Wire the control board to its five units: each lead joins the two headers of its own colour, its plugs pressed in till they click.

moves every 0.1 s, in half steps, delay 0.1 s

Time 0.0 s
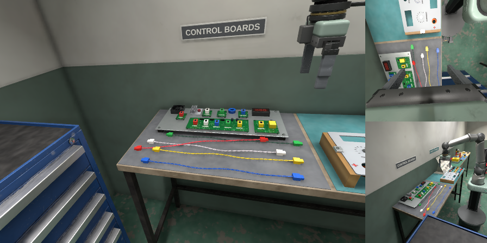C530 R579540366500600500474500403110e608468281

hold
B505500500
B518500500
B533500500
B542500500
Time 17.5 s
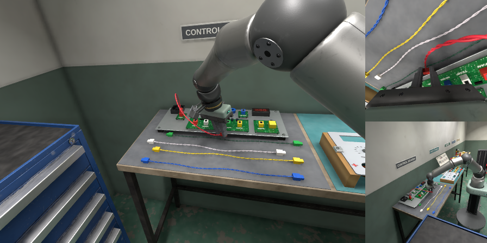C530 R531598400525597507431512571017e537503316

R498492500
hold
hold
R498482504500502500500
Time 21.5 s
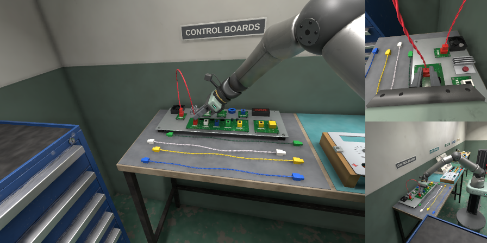C530 R506591425427565519525500597017e563506338

R492538501
R492542503
Re481518507
R492540503496502494500
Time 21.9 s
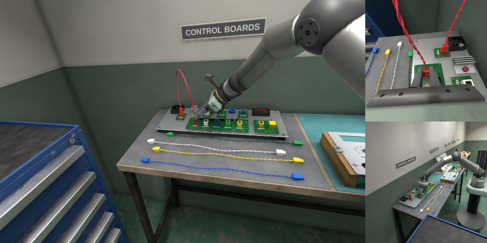C530 R506591425426565519525500597017e562506338

hold
hold
R496524500
R500508498
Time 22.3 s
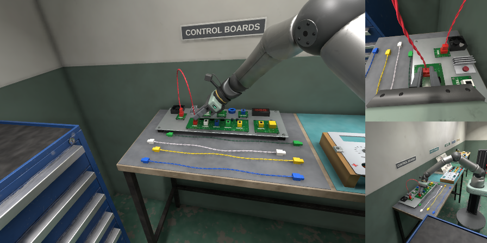C530 R506591425427565519525500597017e562505338

R500502498
R502500498498500498512
R502498498
hold
hold
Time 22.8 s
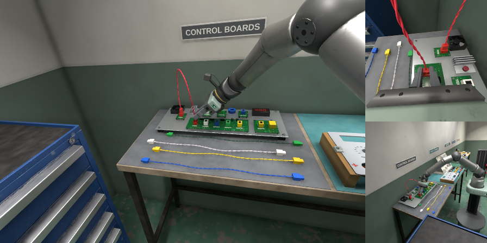C530 R506591425428567519526500597017e561505337

hold
hold
R502498498
R514484495
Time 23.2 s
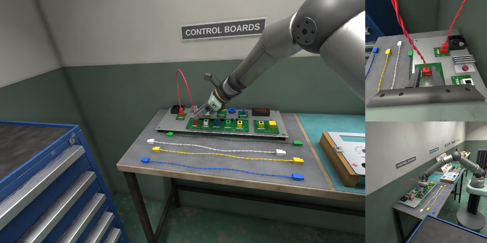C530 R507591425428567519526501597029e562505337

R527468490502498498500
R530454478510492497500
R525448466520482496500
R509454457533468493500
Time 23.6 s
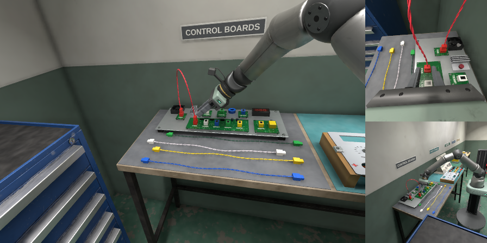C530 R512583421428567519521494598029e565496331

R491468455545456487500
R477478462551450486500
R470486470551450488500
R466492473551450488500
